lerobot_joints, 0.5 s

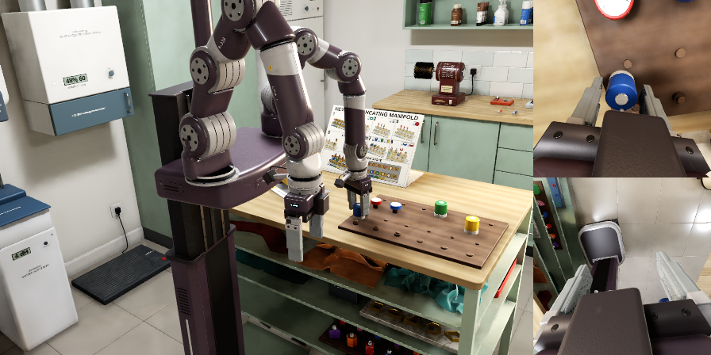R joints 13 20 9 133 0 18 -13, 330 -248 268, 0 0 -100, 0 -100 0, 94. L joints 48 21 85 71 20 -2 -10, 237 387 47, 4 7 -100, 84 -54 0, 54. Torso joints 906. Base. Camera 693 -1024 759, -46 81 -37, 88 48 -6
{"right_j1.pos": 12.6, "right_j2.pos": 19.8, "right_j3.pos": 9.5, "right_j4.pos": 133.3, "right_j5.pos": 0.1, "right_j6.pos": 17.5, "right_j7.pos": -12.7, "right_grip.pos": 100, "left_j1.pos": 47.7, "left_j2.pos": 21.4, "left_j3.pos": 84.9, "left_j4.pos": 71.3, "left_j5.pos": 20.1, "left_j6.pos": -2.2, "left_j7.pos": -10.3, "left_grip.pos": 57, "t1.pos": 905.8, "forward.pos": 0.0, "left.pos": 0.0, "turn_left.pos": 0.0}

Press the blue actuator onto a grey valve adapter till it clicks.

{"right_j1.pos": 12.6, "right_j2.pos": 19.8, "right_j3.pos": 9.5, "right_j4.pos": 133.2, "right_j5.pos": 0.0, "right_j6.pos": 17.5, "right_j7.pos": -12.7, "right_grip.pos": 100, "left_j1.pos": 47.8, "left_j2.pos": 21.6, "left_j3.pos": 85.4, "left_j4.pos": 70.6, "left_j5.pos": 19.9, "left_j6.pos": -2.3, "left_j7.pos": -10.2, "left_grip.pos": 15, "t1.pos": 905.8, "forward.pos": -0.1, "left.pos": 0.0, "turn_left.pos": 0.0}
